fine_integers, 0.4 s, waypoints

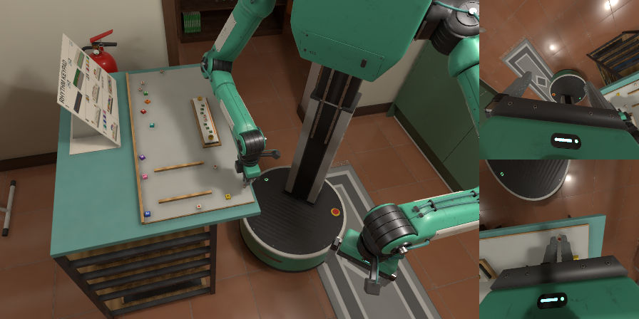R 365 -154 47, 0 1 -100, 70 72 0, 9. L 630 246 303, 0 0 -100, 0 -100 0, 110. Base. Camera 1039 115 1063, -57 -26 -78, -48 87 6
36464,-15387,4748,-11761,-29067,-70,921,62975,24565,30290,-31367,27,40,11000,0,0,0

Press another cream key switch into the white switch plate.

36464,-15387,4148,-11767,-29066,-77,961,62963,24541,30321,-31384,21,20,11000,-1,-10,-8
